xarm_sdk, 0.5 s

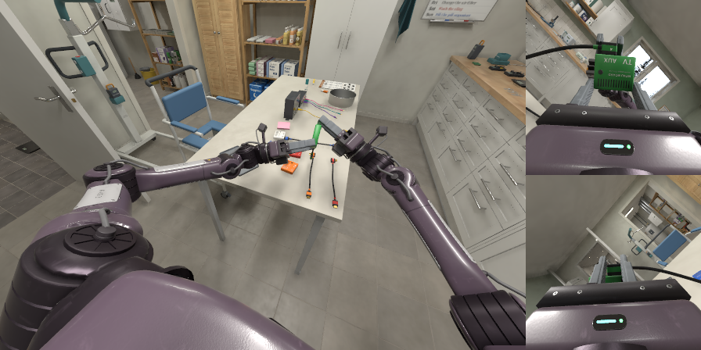R 656 143 310, 16 92 37, 72 15 -68, 25. L 591 149 261, 43 -86 28, -72 -14 68, 69. Camera 126 43 590, 60 36 -71, 51 -86 0
right.set_servo_cartesian([655.6, 143.0, 310.5, -61.2, -39.6, -29.0])
right.set_gripper_position(191)
left.set_servo_cartesian([590.7, 149.1, 261.3, 68.0, -42.6, 42.2])
left.set_gripper_position(533)

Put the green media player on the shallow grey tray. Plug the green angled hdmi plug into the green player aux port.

right.set_servo_cartesian([661.4, 145.6, 317.2, -61.7, -39.8, -28.0])
right.set_gripper_position(0)
left.set_servo_cartesian([593.9, 150.0, 265.3, 67.4, -42.5, 43.2])
left.set_gripper_position(456)
